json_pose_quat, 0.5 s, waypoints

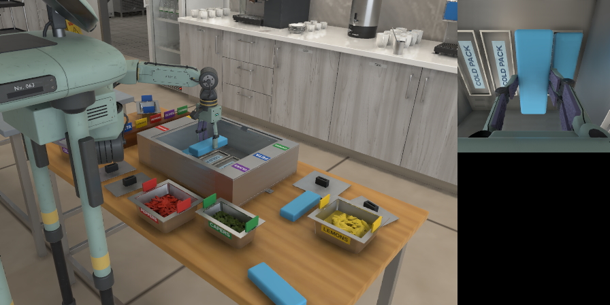R 703 65 92, 0 0 -100, 0 100 0, 54. Base. Camera -293 -947 750, 66 60 -44, 68 -73 2
{"arm": {"position": [0.703, 0.065, 0.092], "rotation": [0.001, 0.000, 1.000, 0.002], "gripper": 0.054}, "base": [0.000, 0.000, 0.000]}

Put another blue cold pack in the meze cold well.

{"arm": {"position": [0.701, 0.060, 0.066], "rotation": [0.000, -0.001, 1.000, -0.002], "gripper": 0.045}}
